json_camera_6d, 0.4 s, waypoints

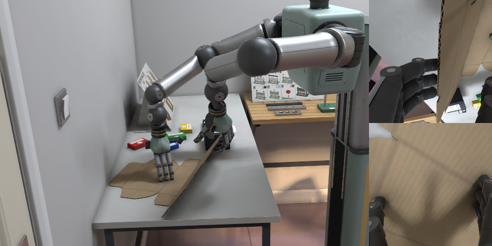R -92 187 1774, 5 94 34, 28 31 -91, 126, tips 0 -76 145, 23 74 147, 0 74 146, -23 74 146. L 124 80 1560, 10 78 62, -91 -19 38, 67, tips 0 89 138, 23 4 138, 0 4 138, -23 4 137. Base. Camera 1598, -6 -94 -34
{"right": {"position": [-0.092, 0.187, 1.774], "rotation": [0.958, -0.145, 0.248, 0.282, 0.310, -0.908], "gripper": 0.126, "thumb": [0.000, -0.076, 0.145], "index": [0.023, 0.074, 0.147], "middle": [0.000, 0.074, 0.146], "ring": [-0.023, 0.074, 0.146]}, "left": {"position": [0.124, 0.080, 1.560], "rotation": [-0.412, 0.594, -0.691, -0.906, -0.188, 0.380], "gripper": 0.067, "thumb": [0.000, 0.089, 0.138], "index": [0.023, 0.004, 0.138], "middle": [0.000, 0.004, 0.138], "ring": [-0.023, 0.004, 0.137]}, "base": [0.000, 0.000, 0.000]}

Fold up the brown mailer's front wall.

{"right": {"position": [-0.090, 0.197, 1.778], "rotation": [0.958, -0.146, 0.247, 0.282, 0.315, -0.906], "gripper": 0.118, "thumb": [0.000, -0.070, 0.147], "index": [0.023, 0.070, 0.148], "middle": [0.000, 0.073, 0.147], "ring": [-0.023, 0.072, 0.146]}, "left": {"position": [0.156, 0.112, 1.561], "rotation": [-0.412, 0.595, -0.690, -0.906, -0.185, 0.381], "gripper": 0.068, "thumb": [0.000, 0.089, 0.139], "index": [0.023, 0.003, 0.138], "middle": [0.000, 0.003, 0.138], "ring": [-0.023, 0.005, 0.137]}, "base": [0.000, 0.000, 0.000]}
